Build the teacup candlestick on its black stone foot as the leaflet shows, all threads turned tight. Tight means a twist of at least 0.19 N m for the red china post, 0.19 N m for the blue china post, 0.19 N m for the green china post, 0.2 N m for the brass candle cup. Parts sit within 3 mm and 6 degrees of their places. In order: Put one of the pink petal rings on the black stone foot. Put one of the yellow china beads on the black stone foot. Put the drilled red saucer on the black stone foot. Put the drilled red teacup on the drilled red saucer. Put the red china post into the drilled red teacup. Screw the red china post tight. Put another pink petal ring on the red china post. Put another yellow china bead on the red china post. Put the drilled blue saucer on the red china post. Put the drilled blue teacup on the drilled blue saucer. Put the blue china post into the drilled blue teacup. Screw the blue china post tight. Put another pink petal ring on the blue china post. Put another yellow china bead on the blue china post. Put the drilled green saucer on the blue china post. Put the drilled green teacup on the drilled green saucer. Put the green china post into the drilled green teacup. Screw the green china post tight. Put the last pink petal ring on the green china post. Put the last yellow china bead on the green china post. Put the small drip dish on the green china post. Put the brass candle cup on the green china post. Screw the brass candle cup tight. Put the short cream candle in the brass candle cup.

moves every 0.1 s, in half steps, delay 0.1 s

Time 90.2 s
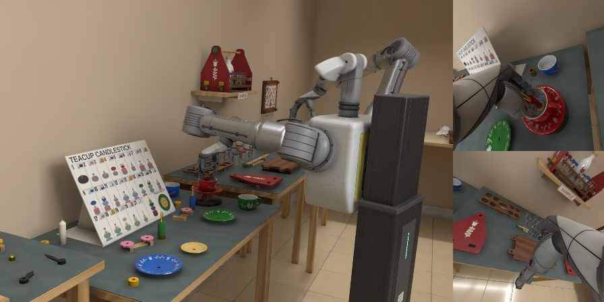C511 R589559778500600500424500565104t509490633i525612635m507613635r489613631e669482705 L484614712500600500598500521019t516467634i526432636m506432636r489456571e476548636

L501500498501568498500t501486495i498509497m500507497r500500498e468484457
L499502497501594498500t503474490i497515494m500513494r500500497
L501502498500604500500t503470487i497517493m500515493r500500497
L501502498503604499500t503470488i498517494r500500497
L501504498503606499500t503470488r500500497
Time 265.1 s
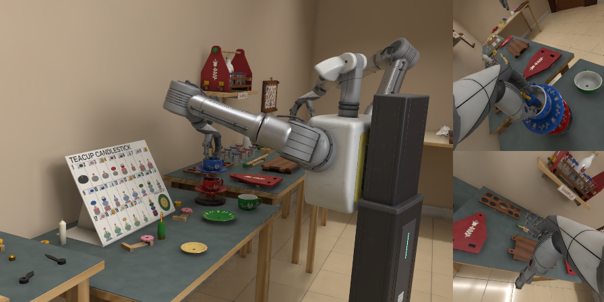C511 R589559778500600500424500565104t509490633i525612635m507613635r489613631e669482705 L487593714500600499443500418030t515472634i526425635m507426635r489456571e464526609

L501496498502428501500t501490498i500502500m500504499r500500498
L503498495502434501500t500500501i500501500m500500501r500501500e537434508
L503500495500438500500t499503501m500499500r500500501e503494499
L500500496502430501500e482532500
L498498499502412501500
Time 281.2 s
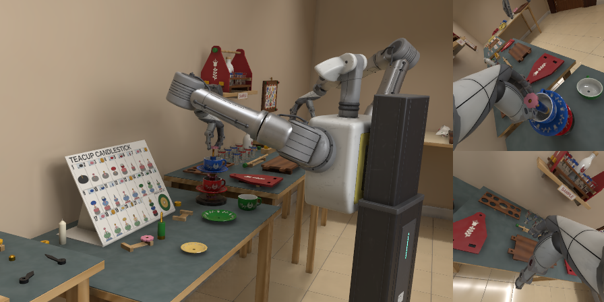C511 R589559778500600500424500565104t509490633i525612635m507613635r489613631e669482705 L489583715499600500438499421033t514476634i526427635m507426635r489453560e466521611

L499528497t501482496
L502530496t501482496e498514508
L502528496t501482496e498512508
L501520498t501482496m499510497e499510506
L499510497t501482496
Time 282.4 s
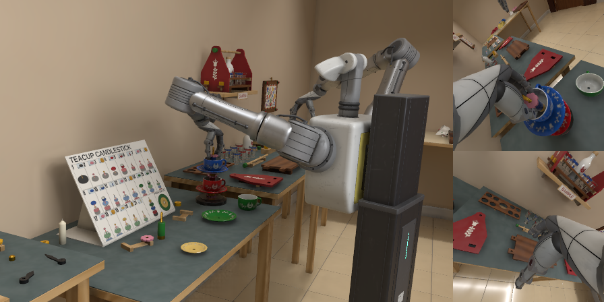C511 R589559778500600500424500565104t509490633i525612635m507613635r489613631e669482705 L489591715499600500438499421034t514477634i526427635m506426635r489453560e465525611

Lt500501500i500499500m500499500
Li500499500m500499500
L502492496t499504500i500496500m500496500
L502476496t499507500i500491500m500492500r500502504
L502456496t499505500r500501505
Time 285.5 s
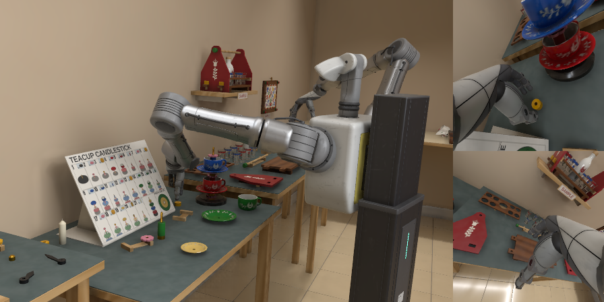C511 R589559778500600500424500565104t509490633i525612635m507613635r489613631e669482705 L455630696500600500506500400050t513483634i526416636m507416635r489456572e457537593

L503524499t501495500i500505500m500505500
L503524499t501495500i500506500m500505500
L501524498t501496500i500505500m500505500
L501520498t501496500i500506500m500505500
L501510498t501496500i500506500m500505500
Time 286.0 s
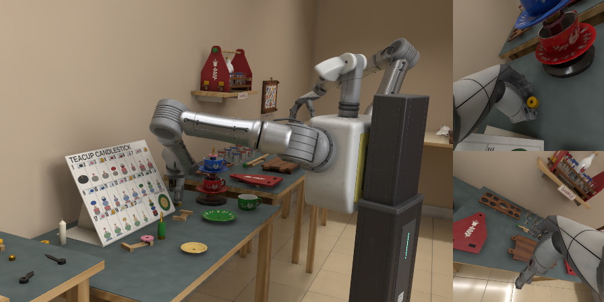C511 R589559778500600500424500565104t509490633i525612635m507613635r489613631e669482705 L455636696500600500506500400036t514476634i526423636m506423635r489456572e456543593

Lt501496500i500506500m500505500
Lt501496500i500506500m500505500
Lt501496500i500506500m500505500
Lt501496500i500506500m500505500
Lt500498500i500504500m500505500
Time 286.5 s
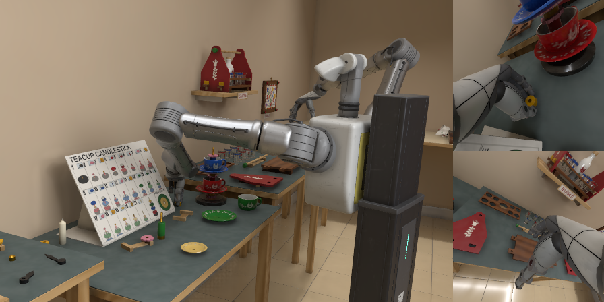C511 R589559778500600500424500565104t509490633i525612635m507613635r489613631e669482705 L455638696500600500506500400022t515471634i526432636m506431635r489456572e456544593

Lt500499500m500501500
Lt501492498i499504498m500502498r500500499
Lt502485496i498507497m500505497r500500497
Lt502480494i498509497m500507497
Lt502482495r500500497
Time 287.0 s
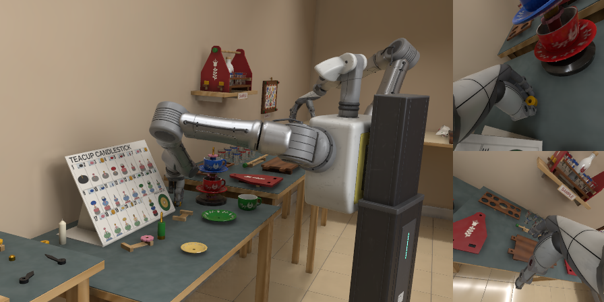C511 R589559778500600500424500565104t509490633i525612635m507613635r489613631e669482705 L455638696500600500506500400019t515470634i526434636m506434635r489456570e456544593

Lt501483495i498510497m500507497r500500497
Lt501483495m500508497r500500497
Lt501483495r500500497
L501490498t501483495r500499497
L501474498t501483495r500499497e504476506
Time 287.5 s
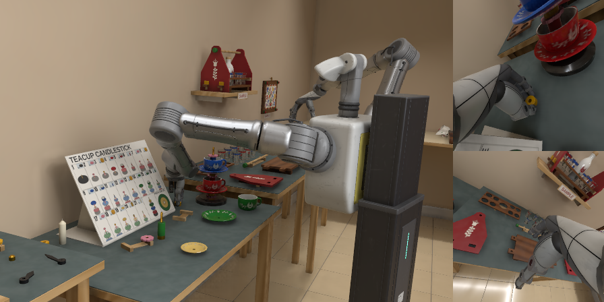C511 R589559778500600500424500565104t509490633i525612635m507613635r489613631e669482705 L455638696500600500506500400018t515468634i526434636m507434635r489456566e456544593

L501450498t501483495r500499497e506454501
L503424499t501486496i498509497m499506498r500499497e511434501
L505406503500498500500t501487497i499508497m499505498e516422504
L507398508t501487497r500499499e521416504
L511396514501496498500t501486497m500506498r500499499e524422510
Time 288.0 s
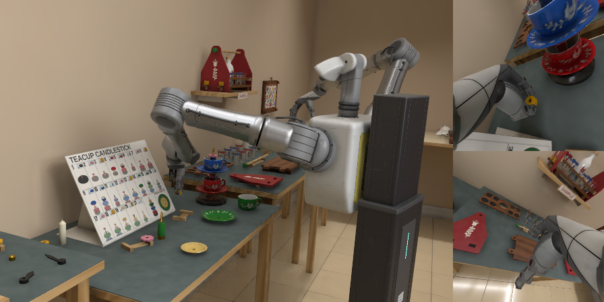C511 R589559778500600500424500565104t509490633i525612635m507613635r489613631e669482705 L456623697500600500506500400018t515469634i526434636m506434635r489455561e458531593

L515398523501494498500t501486496
L521404533498494499500t501485496i498508498
L528406541498496499500t501485496
L540412545500500500500t501485495i498509497m500506497
L548418547500506500500t501485496e527462539
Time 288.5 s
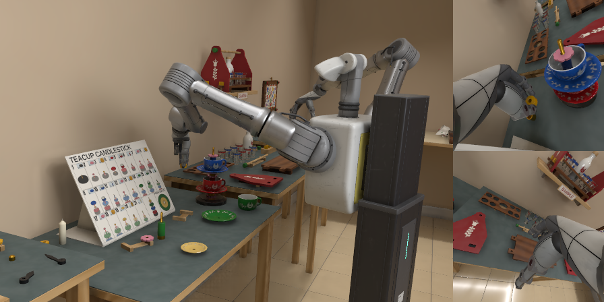C511 R589559778500600500424500565104t509490633i525612635m507613635r489613631e669482705 L460597705501600500511500401018t515469634i526434636m506434635r489454560e464514596

L560428542500508500500t501485496e528464537
L574436536500508500500t501485496e527468532
L581448521500506500500t501484496e526468524
L585462510501502498500t501484496e527466518
L572480499t501483495i498509497m500506498
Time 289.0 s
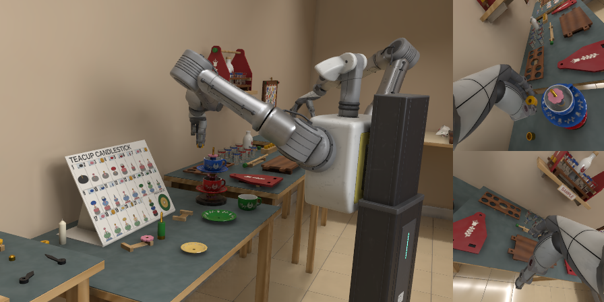C511 R589559778500600500424500565104t509490633i525612635m507613635r489613631e669482705 L477579715501600500505500400018t515469634i526435635m506434635r489454560e471504604

L551496497500498500500t501483495
L527504496t501483495
L511504497t501483495i498510497m500507497
L502500496501500498500t501483495
Lt501483495
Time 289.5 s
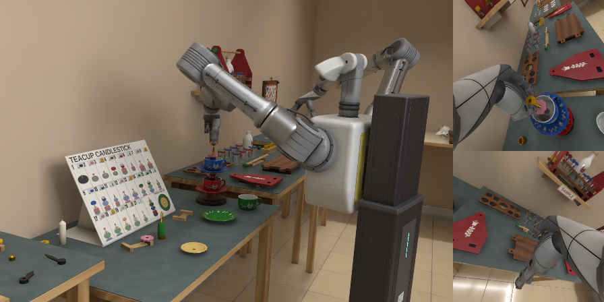C511 R589559778500600500424500565104t509490633i525612635m507613635r489613631e669482705 L488578715501600500506500400018t515469634i526435636m507434635r489454560e475500606

Lt501483495
L501500498t501483495
Lt501483495
L501504498t501483495
L501508498t501483495
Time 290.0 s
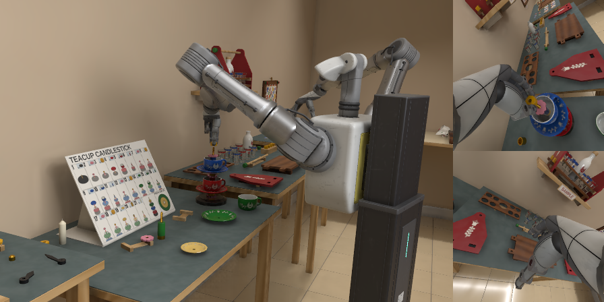C511 R589559778500600500424500565104t509490633i525612635m507613635r489613631e669482705 L488578715502600500506500400018t515469634i526435636m507434635r489454560e475500606

L502510496t501483495
L502510496t501483495
L500510496t501483495
L499510497t500483495
L499510497t500483495
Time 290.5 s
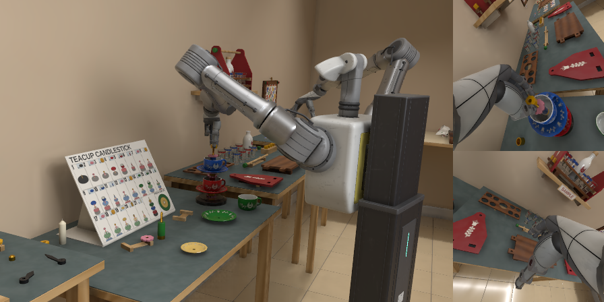C511 R589559778500600500424500565104t509490633i525612635m507613635r489613631e669482705 L489581715502600500506500400018t515469634i526435636m507434635r489454560e474502606

L499510497t500483495
L500510496t500483495
L502510496t500483495
L501510498t500483495
L501508498t500483495
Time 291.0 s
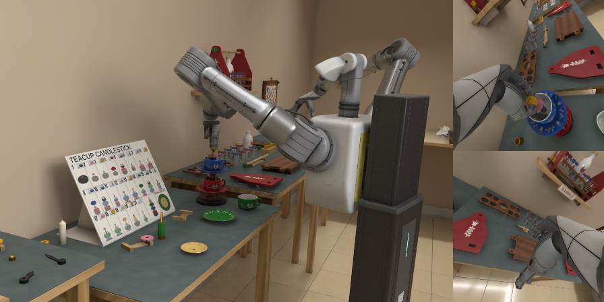C511 R589559778500600500424500565104t509490633i525612635m507613635r489613631e669482705 L489584715502600500506500400018t515469634i526435636m507434635r489454560e473503607

L499508497t500483495
L500510496t500483495
L502510496t500483495e501504507
L501510498t500483495
L501506498t500483495
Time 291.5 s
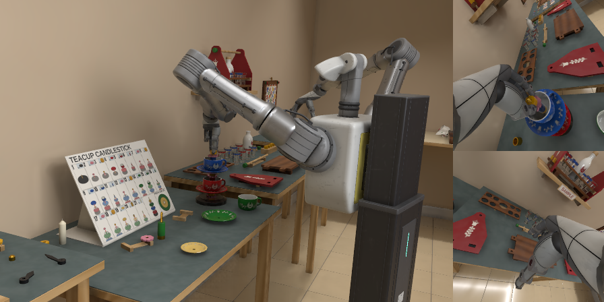C511 R589559778500600500424500565104t509490633i525612635m507613635r489613631e669482705 L489587715502600500506500400018t515469634i526435636m507434635r489454560e473505608

Lt500483495
L500500496t500483495
Lt500483495
Lt500483495
Lt500491498i499505499m500503499
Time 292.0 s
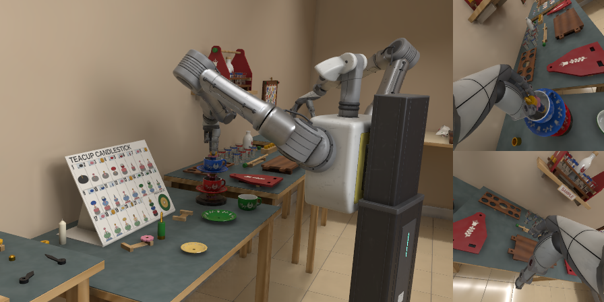C511 R589559778500600500424500565104t509490633i525612635m507613635r489613631e669482705 L489588715502600500506500400018t515469634i526435636m507434635r489454560e472505608

Lt500499500i500501500m500501500
Lt500501500i500499500m500499500
hold
Lt500500499i500499500m500499500
Lt500501500i500499500m500499500
L501490498t499504500i500495500m500494500r500500501
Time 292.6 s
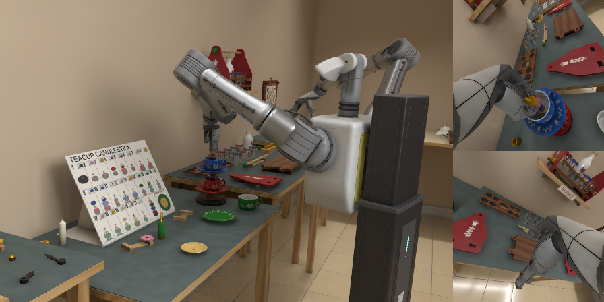C511 R589559778500600500424500565104t509490633i525612635m507613635r489613631e669482705 L489588715502600500506500400022t515471634i527433636m507432635r489454560e472505608

L501472498t499508500i499489499m500490500r500502505
L502452496502502501500t499506500r500501506
L502436492502506501500t500503500i499494500r500501506
L504440484500512500500t500499500r500501506
L505458473500518500500r500501505e499486475
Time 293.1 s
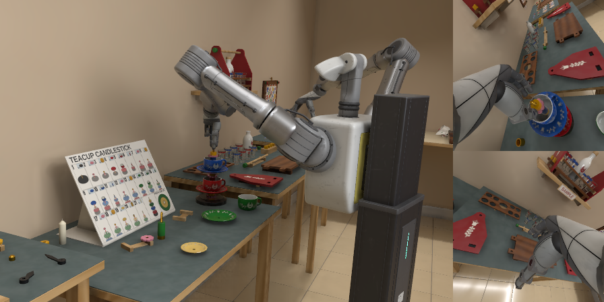C511 R589559778500600500424500565104t509490633i525612635m507613635r489613631e669482705 L489579715502600501504501400039t514478634i526422635m507422635r489455566e474501605

L510484454500524500500
L517502428500528500500
L522522408500530500500
L522538401500534500500
L519554402497536501500e471534438
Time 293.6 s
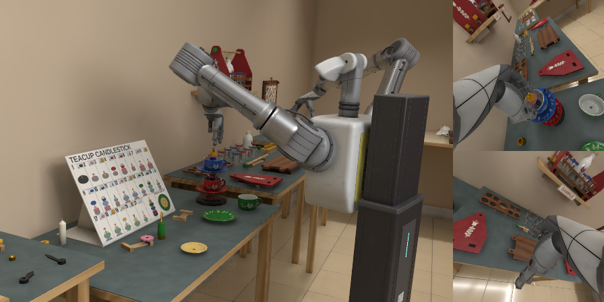C511 R589559778500600500424500565104t509490633i525612635m507613635r489613631e669482706 L492576701501600501482501402038t514476634i525422636m507422635r489456571e470501592

L515564409498536499500e473540443
L512570414498538499500
L510578420498538499500
L506582422498538499500
L504584426500538500500e476560468
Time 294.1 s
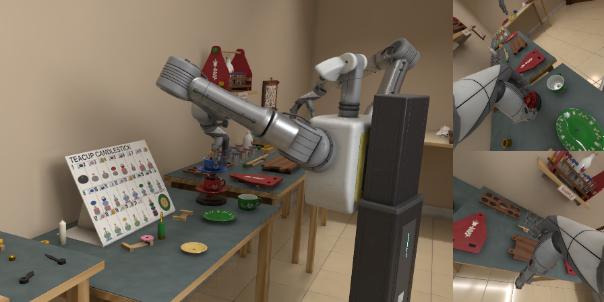C511 R589559778500600500424500565104t509490633i525612635m507613635r489613631e669482706 L496593678501600501451501413038t514476634i525422636m507422635r489456571e462512576

L505586428500536500500
L507586429500532500500
L506588440499530502500
L503590459499530502500e485558508
L503580477498526499500e487552525
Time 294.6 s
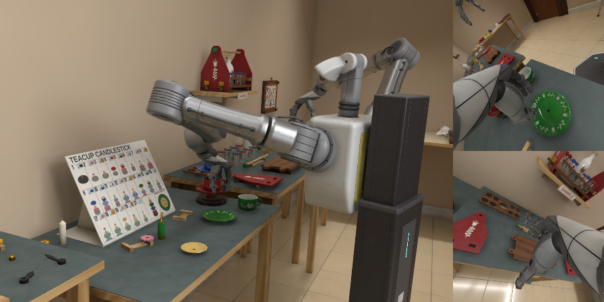C511 R589559778500600500424500565104t509490633i525612635m507613635r489613631e669482706 L497616660500600501426501432038t514476634i525422636m507422635r489456571e457528568

L501560489500518500500
L502536496500512500500
hold
hold
hold
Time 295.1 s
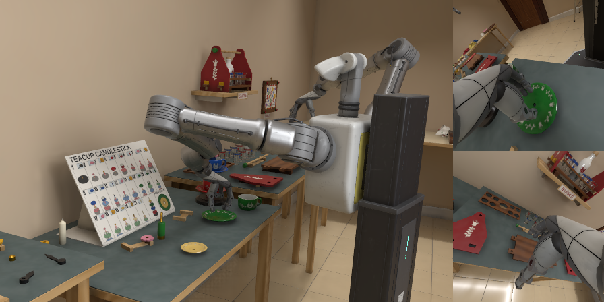C511 R589559778500600500424500565104t509490633i525612635m507613635r489613631e669482706 L497630658501600500417501445038t514476634i525422636m507422635r489456571e455537572

L501498498
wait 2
Lt499507501i501490499m500496500r500501502
Lt495528500i501467495m500478498r499499514
Lt493548492i500450486m500459492r497473543
Lt493550484i499449478m500447482r498424545
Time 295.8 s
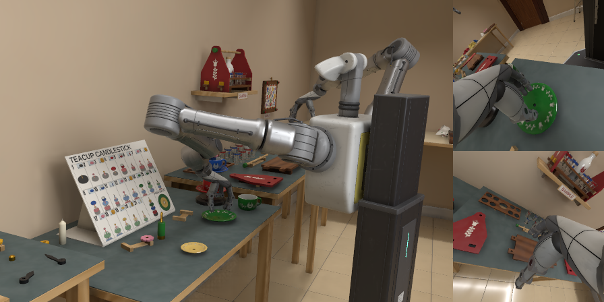C511 R589559778500600500424500565104t509490633i525612635m507613635r489613631e669482706 L497629658501600500417501444056t513485635i526410635m507416635r489457575e455537572

Lt496537481i498468482m500457479r499407522
Li499484488r502431497
Lm500490492
Lt500503496r501488493
L501500498t500496501i500501501m499501501r500497500
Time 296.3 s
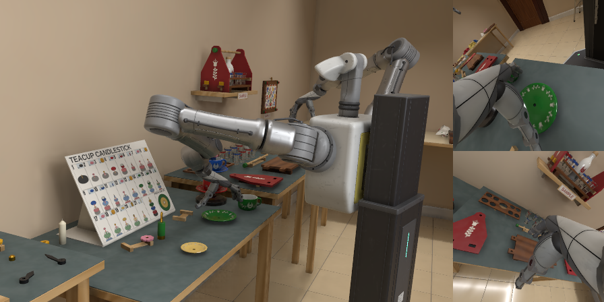C511 R589559778500600500424500565104t509490633i525612635m507613635r489613631e669482706 L497629658501600500417501444103t506538616i525358612m507358613r488363613e455537572

L501508498t500497501i500505505m499505505r500502503
L501520498t500496502
L499530497499500497500i500505505m500504505
L499534497t500496503i500501501m501500500
L499534497499500497500t500501500i500501501m500501501
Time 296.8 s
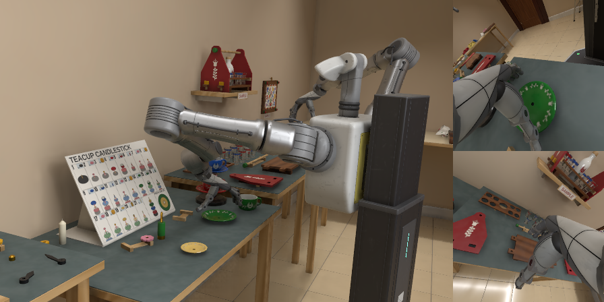C511 R589559778500600500424500565104t509490633i525612635m507613635r489613631e669482706 L497633658501600500417501445103t506534618i525363617m506362618r488363614e454540573

L501528498t500501499
L501518498
hold
hold
hold
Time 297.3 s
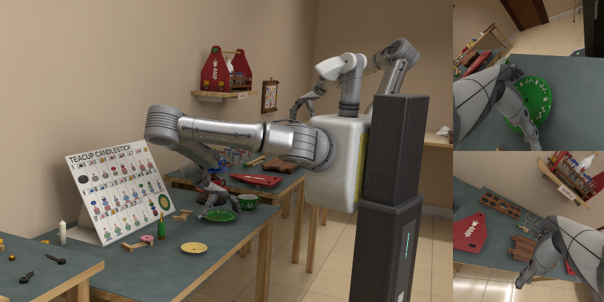C511 R589559778500600500424500565104t509490633i525612635m507613635r489613631e669482706 L497640658503600499417502445103t506534618i525364618m506363618r488363614e454544574

Lt500498503i500503503m500503503r500503502
Lt500495506i500505505m500505505r500505504
Lt500496505i500506504m500506504
Lt500495504i500506505m500506504r500504504
Lt500496502i500506504m500506504r500504504
Lr500504504
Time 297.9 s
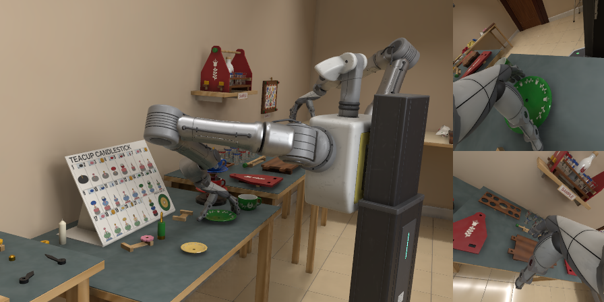C511 R589559778500600500424500565104t509490633i525612635m507613635r489613631e669482706 L497639658503600499417502444103t507529624i525370623m506370623r489368618e454544574

Li500506504m500505504r500505504
Lm500499499r500506504
Lt500499500i500504503r500506504
Lt500497500i500499500r500505503
Lt501495501i500499499r500505503
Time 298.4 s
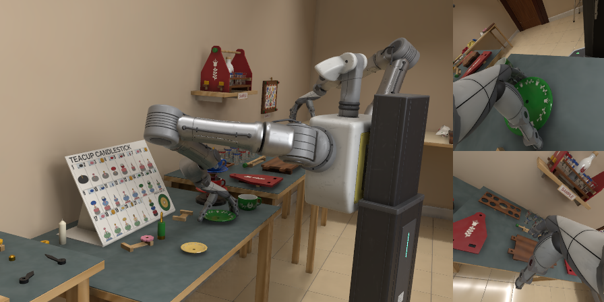C511 R589559778500600500424500565104t509490633i525612635m507613635r489613631e669482706 L497639658503600499417502445103t507525626i525376628m506373626r489376625e454544574

Lt501495501i500499499r500501500
Lt501495502
Lt500497501i500503501m500501500r500501500
Lt499485505i500509504m500504502
Lt500474506i499515505m500508502r500503501
Lt500469506i499517505m500508502r500504501
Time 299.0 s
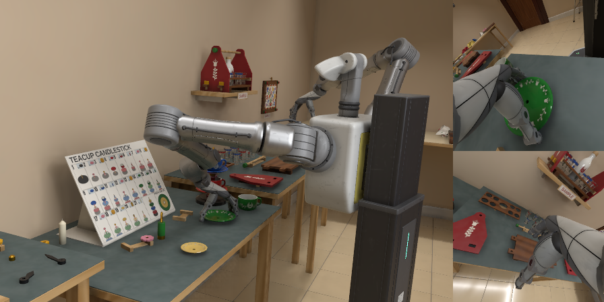C511 R589559778500600500424500565104t509490633i525612635m507613635r489613631e669482706 L497639658503600499417502444103t508517628i525378629m506374626r488378626e454544574

Lt499470505i499518506m500507502r500506502
Lt499470504r501506502
Lt499471504i498518505
Lt499471504i498519505r501507502
L501494498t499472504
L501478498t499471505i498518505e502484501
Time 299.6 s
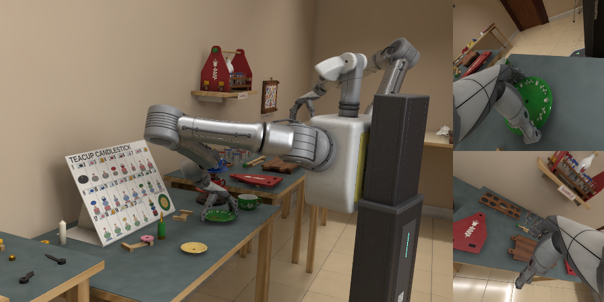C511 R589559778500600500424500565104t509490633i525612635m507613635r489613631e669482706 L497639658503600499417502445103t508515629i526379629m506376627r488378626e454544574

L502454501500498500500t499471505e504472497
L504426506t499471505e505460489
L506408514498496499500t499471505m501506501r501506502e507456495
L511400526499494497500t499471505e509452505
L514404539501490498500t499471505e511448514
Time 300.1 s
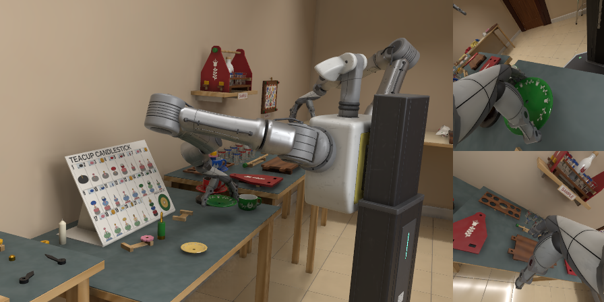C511 R589559778500600500424500565104t509490633i525612635m507613635r489613631e669482706 L498623660503600499418502442103t508516629i526379629m506376627r489378626e455536572

L515408550500490500500t499471505
L513410558498492499500t499470505
L506410559498498499500t499470505
L496410556501504498500t499471505e509476543
L488410554501510498500t499471505r501507502e510480546
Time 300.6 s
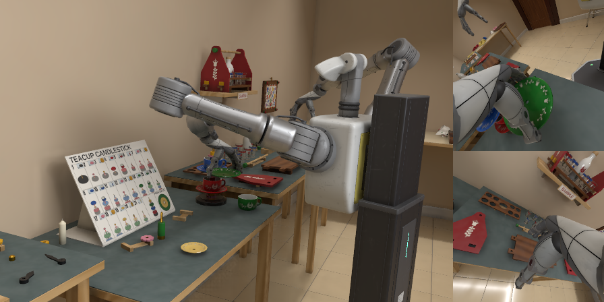C511 R589559778500600500424500565104t509490633i525612635m507613635r489613631e669482706 L500599674504600498421502438103t508516629i526379629m507376627r489378626e458524579

L482412556500514500500t499471505i497517505e510488555
L479420563500514500500t499471505e511494566
L476432573501510498500t499470505e514498579
L474452586t499470505e517506590
L473474592500500500500t499471505e521514594
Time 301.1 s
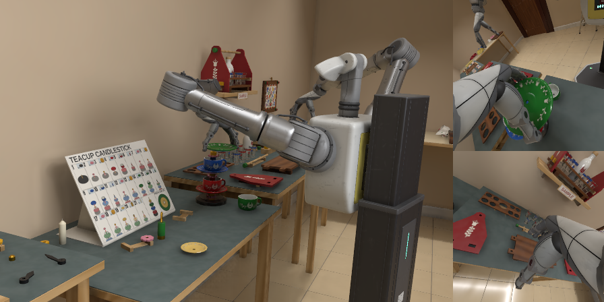C511 R589559778500600500424500565104t509490633i525612635m507613635r489613631e669482706 L495579692505600498415503447103t508516629i525379629m507377627r489378626e461521594

L474494590500496500500t499471505e525518591
L478506579t498471504e525520578
L483512554501496503500t498471504
L489512530501496503500t498471504
L495508509t498471505
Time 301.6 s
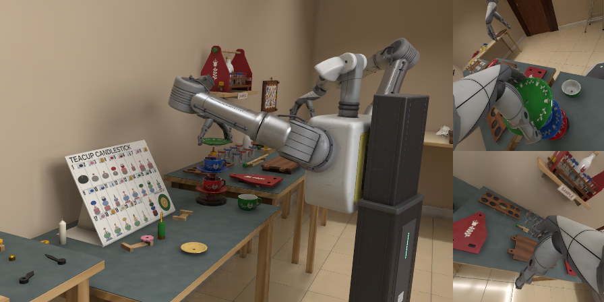C511 R589559778500600500424500565104t509490633i525612635m507613635r489613631e669482705 L490579712506600497417503445103t508516629i525379629m507377627r489378626e467525615

Lt498471505
L499498497t498471505
Lt498471504i498516504
Lt498471504
Lt498471504
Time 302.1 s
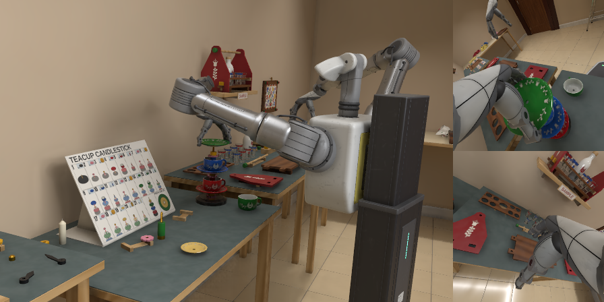C511 R589559778500600500424500565104t509490633i525612635m507613635r489613631e669482705 L489579713505600497417503444103t508516629i525379629m507376627r489378626e467526617

L500500496497500496500t498471505r501508503
L500502496495500493500t498472505
L499506497t498472505
L499508497t498471505
L500508496t498471504r501509503
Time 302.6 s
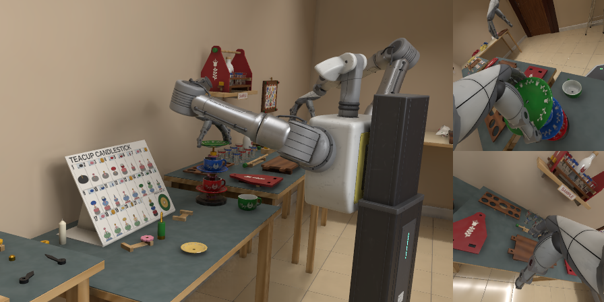C511 R589559778500600500424500565104t509490633i525612635m507613635r489613631e669482705 L489581713508600495417504444103t508516629i525379629m507377627r489378626e468527618

L500508496t498471504
L500508496t498471504
L501508498t498471505i497516505
L501506498t498472505
L502506496t498472505
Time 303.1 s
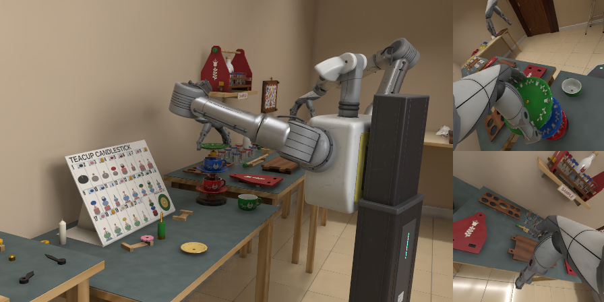C511 R589559778500600500424500565104t509490633i525612635m507613635r489613631e669482705 L489583713508600495417504444103t508516629i525379629m506377627r489378626e467529618

L500506496t498471504
L500508496t498471504
L501508498t498471504
L501506498t498472504
Lt498472504r501510503
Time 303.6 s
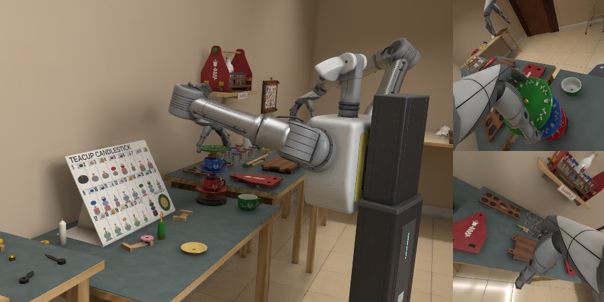C511 R589559778500600500424500565104t509490633i525612635m507613635r489613631e669482705 L489586713508600495417504444103t508516629i525379629m506377627r489378627e467530618

Lt498472505
Lt498472504
Lt498472504i498516504
L499498497t498471504
Lt498472504
Lt498472505
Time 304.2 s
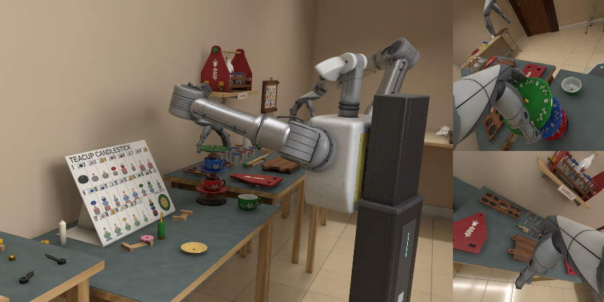C511 R589559778500600500424500565104t509490633i525612635m507613635r489613631e669482705 L489586713508600495417504444103t508516629i525379629m506376627r489378627e467530618

L502498496t498472504
Lt498472504
L499498497t498472505
L499498497t498472504
Lt498472504
